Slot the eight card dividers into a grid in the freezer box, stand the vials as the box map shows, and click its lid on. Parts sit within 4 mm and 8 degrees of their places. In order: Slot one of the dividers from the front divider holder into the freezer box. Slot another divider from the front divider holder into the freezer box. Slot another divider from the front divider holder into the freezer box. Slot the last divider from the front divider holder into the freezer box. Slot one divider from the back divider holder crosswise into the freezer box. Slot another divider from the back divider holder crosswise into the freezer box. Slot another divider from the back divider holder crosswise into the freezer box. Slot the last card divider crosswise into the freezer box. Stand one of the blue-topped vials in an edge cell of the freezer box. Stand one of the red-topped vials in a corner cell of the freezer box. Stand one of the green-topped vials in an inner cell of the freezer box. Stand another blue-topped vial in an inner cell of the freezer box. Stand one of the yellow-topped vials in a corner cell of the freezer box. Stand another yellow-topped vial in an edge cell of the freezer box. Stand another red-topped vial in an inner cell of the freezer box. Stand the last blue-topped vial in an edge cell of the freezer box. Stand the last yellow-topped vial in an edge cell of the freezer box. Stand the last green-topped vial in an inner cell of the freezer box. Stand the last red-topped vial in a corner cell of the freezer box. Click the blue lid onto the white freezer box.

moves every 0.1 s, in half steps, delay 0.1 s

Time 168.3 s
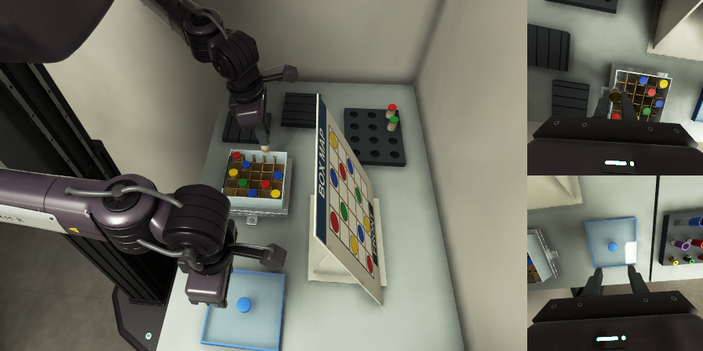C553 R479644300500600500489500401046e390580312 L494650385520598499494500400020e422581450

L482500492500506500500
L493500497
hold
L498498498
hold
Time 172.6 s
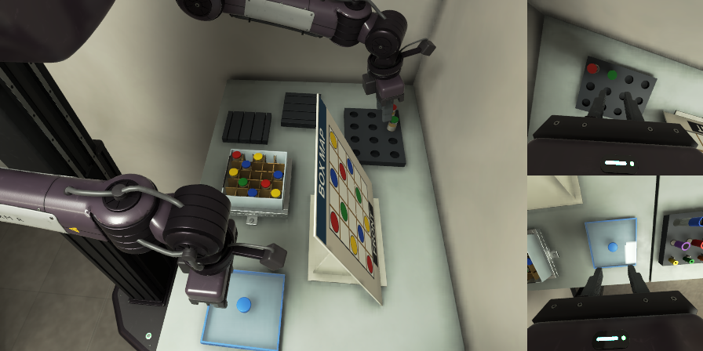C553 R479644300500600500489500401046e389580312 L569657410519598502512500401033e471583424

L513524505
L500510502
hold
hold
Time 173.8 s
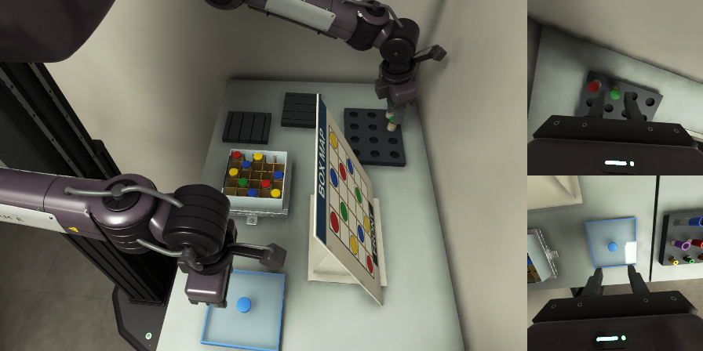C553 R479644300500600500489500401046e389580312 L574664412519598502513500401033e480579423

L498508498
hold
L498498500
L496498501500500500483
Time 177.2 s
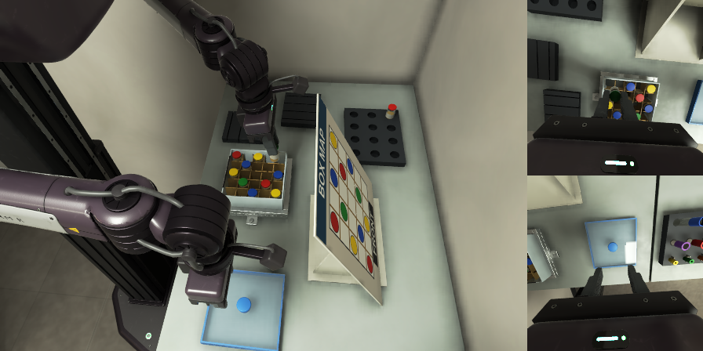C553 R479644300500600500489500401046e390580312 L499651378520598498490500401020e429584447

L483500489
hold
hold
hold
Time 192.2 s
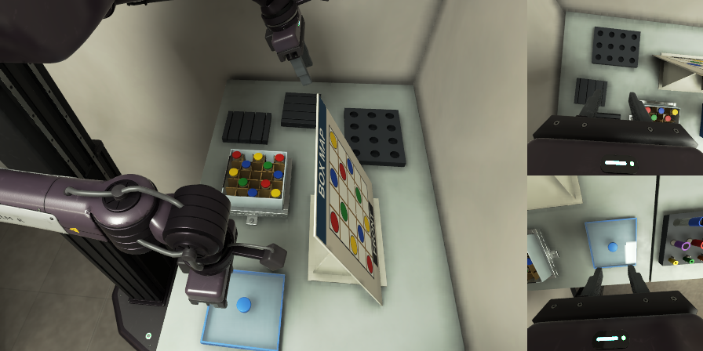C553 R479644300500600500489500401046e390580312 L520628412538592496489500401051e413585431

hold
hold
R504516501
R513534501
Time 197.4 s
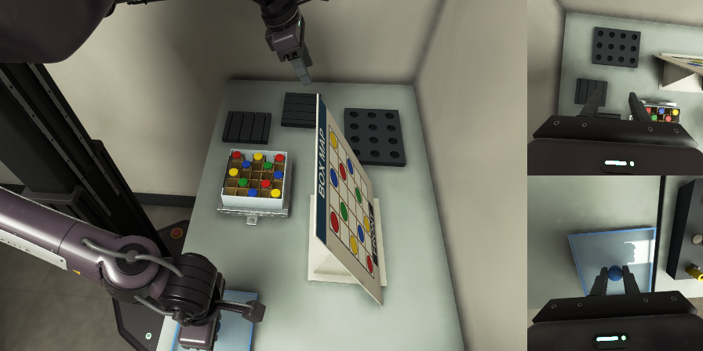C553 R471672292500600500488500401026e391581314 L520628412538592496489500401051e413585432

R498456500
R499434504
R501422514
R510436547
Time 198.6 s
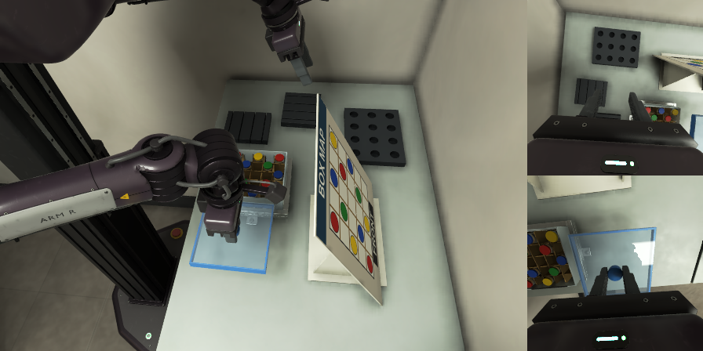C553 R481654334500600499488499401026e399584293 L520628412538592496490500401051e413585432

R524498607
R524498607
R522498602
R519498586
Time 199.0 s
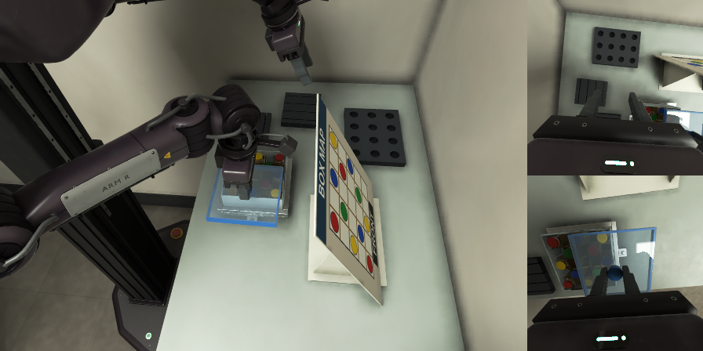C553 R486654357500600499488499401026e417589298 L520628412538592496490500401051e413585432

R513498569
R507498543
R503498522
hold
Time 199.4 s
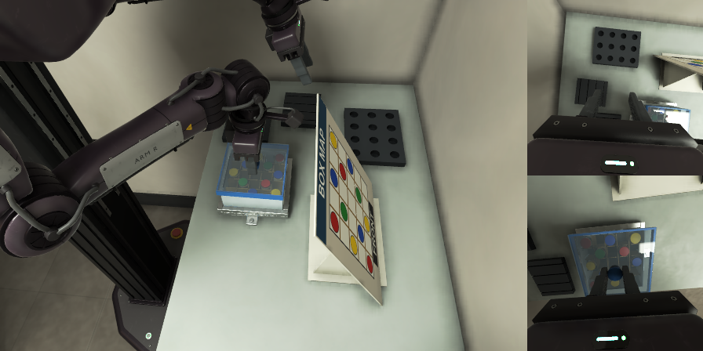C553 R489654370500600499488499401026e426591306 L520628412538592496490500401051e413585432

hold
hold
hold
hold
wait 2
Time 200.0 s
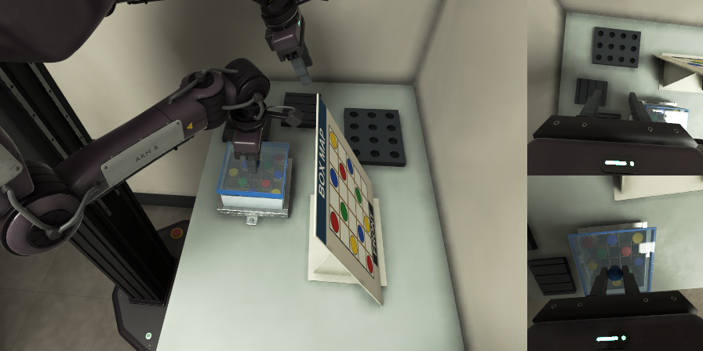C553 R489654371500600500488500401026e426591307 L520628412538592496489500401051e413585432

hold
hold
R497498497
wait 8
R502506498500498500500
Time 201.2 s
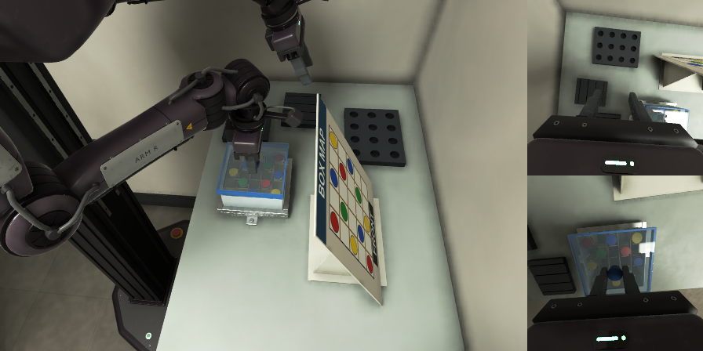C553 R489654371500600500488500401026e426591307 L520628412538592496489500401051e413585432

R503514497
R503518497502498498500
R500518498
R498516498
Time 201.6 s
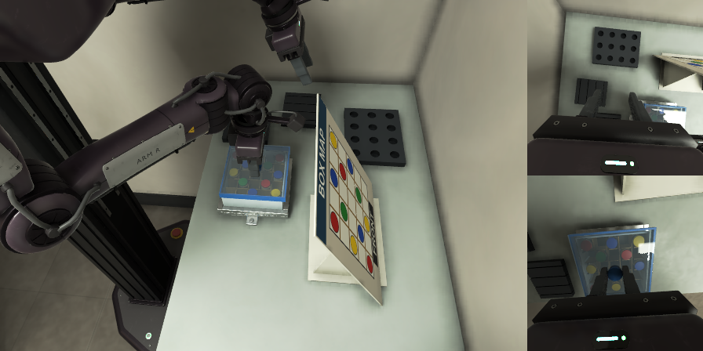C553 R490657371500600500490500401026e426591308 L520628412538592496489500401051e413585432

R495520497
R495518497
hold
hold
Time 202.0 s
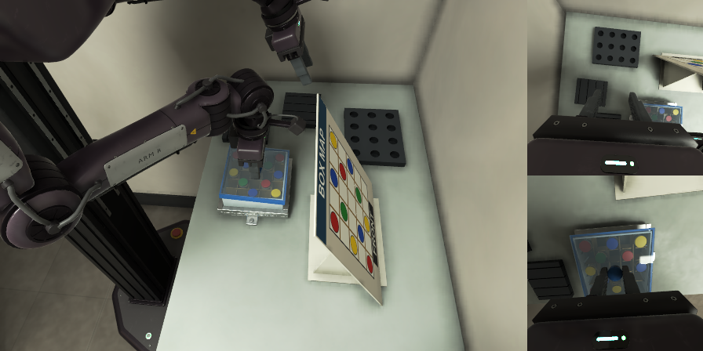C553 R490660371500600501490501401026e426590309 L520628412538592496489500401051e413585432

hold
R501508496
R501518496
R499526496
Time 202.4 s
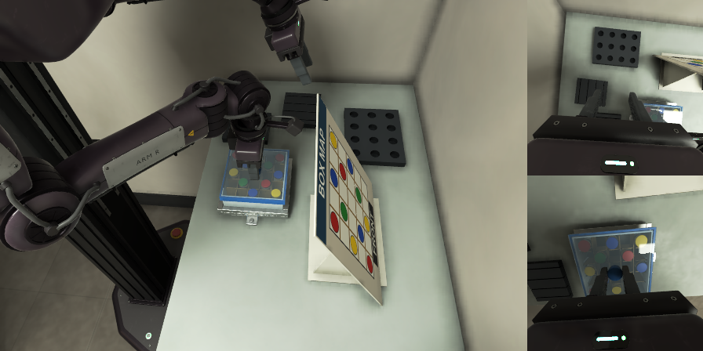C553 R489660371501600500490500401026e426590308 L519627412539592496490500401051e413585432

R499532496
R499534496
hold
hold
R501518494
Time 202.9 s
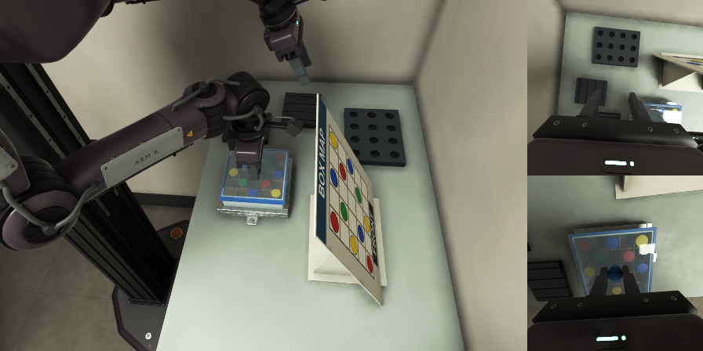C553 R489661371501600501490501401026e426590309 L519627411539592496489500401051e413584432

R501504494
R501496494
R501490496
R501488496
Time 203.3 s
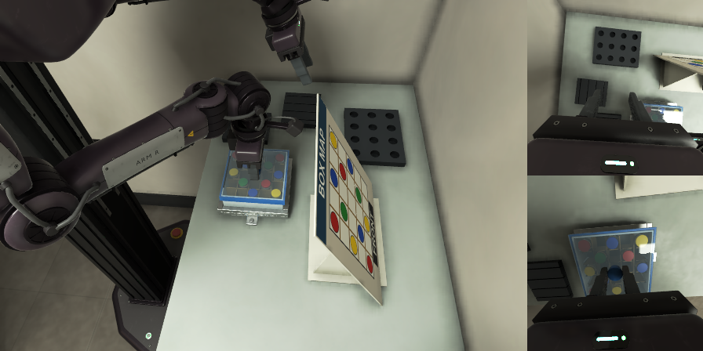C553 R489660371500600501490501401026e425591308 L520628412538592496490500401051e413585432

hold
hold
hold
hold
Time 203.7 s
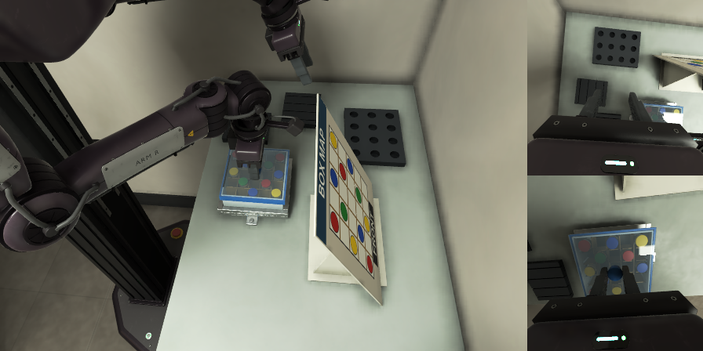C553 R490660371500600501490501401026e425591308 L520627412538592496489500401051e413585432

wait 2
R500502498
R500506498
R500504498
R499502496500500500514
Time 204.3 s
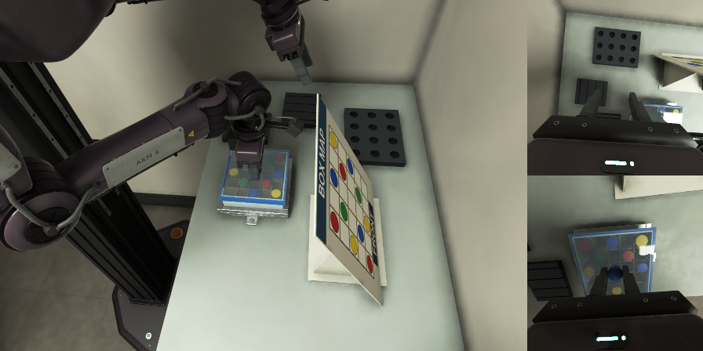C553 R489660371500600501490501401026e425590308 L520627412538592496489500401051e413585432

hold
hold
hold
hold
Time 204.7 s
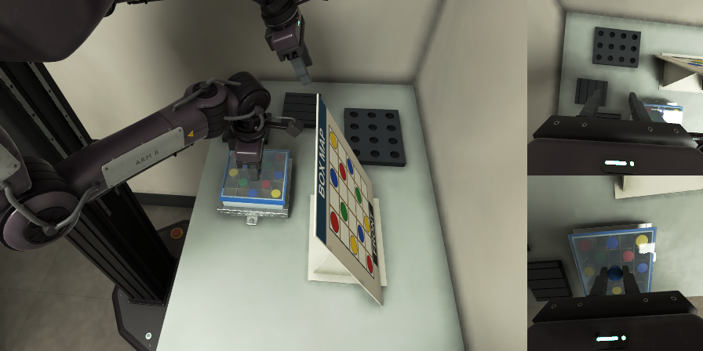C553 R489661371500600501490501401026e425590308 L520628412538592496489500401051e413585432

hold
R498498498
R498480498
R498456498
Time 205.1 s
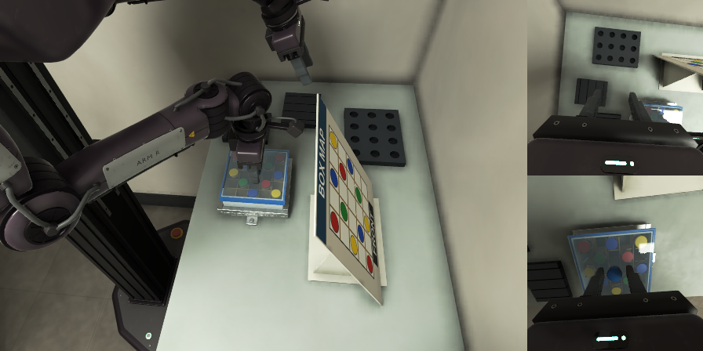C553 R490660370500600500490500401040e426591309 L520628412538592496489500401051e413585432

R490442500499500496500
R480436500498500492500
R469436501499500486500
R464440502498500482500
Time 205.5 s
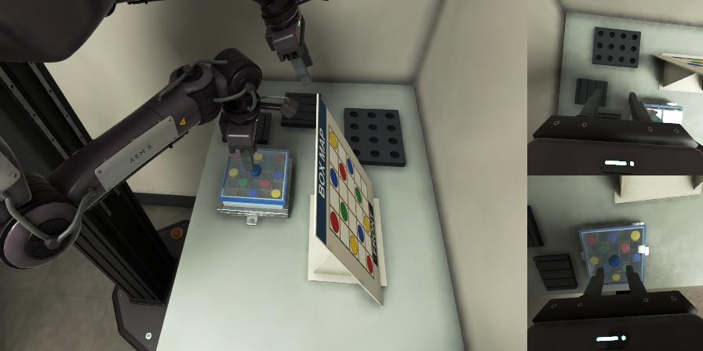C553 R487647371505600500489500401040e427590303 L520628412538592496489500401051e413585432

R466456501497500484500
R476470501498500490500
R488484501
hold
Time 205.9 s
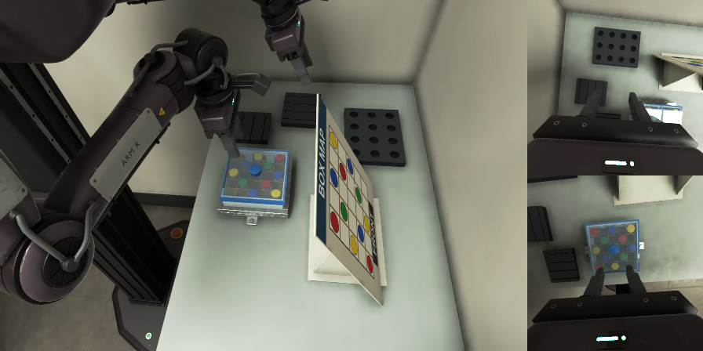C553 R481638371515599498490500401040e435589292 L520628412538592496489500401051e413585432

hold
R496500499
hold
hold
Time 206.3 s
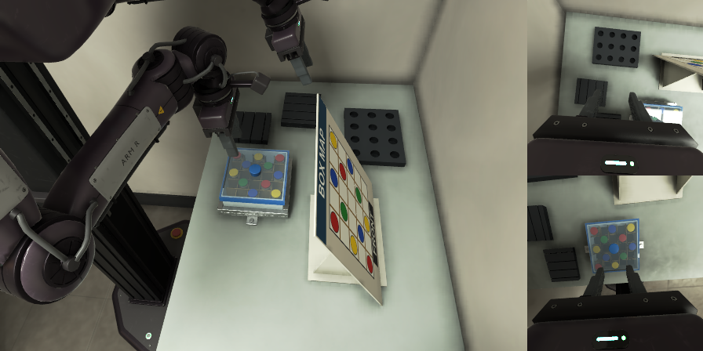C553 R481638371515599498490500401040e435589291 L520628412538592496489500401051e413585432

hold
hold
hold
hold
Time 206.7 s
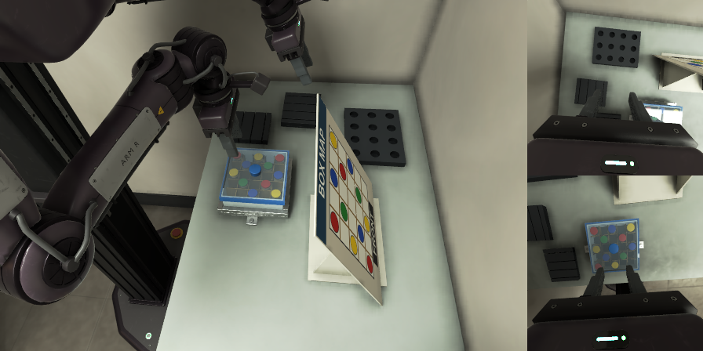C553 R481638371515599498490500401040e435589291 L520628412538592496489500401051e413585432

hold
hold
hold
hold
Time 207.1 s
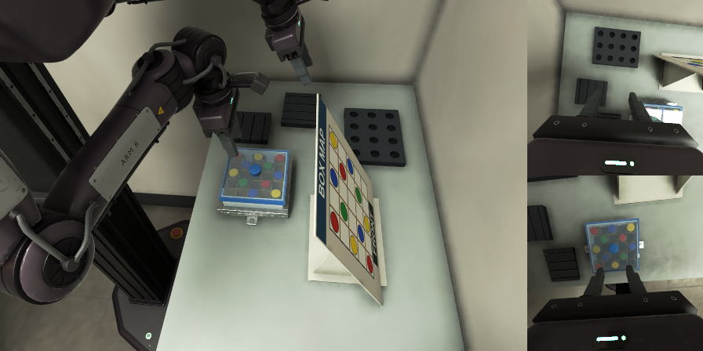C553 R481638371515599498490500401040e435589291 L520628412538592496489500401051e413585432

done
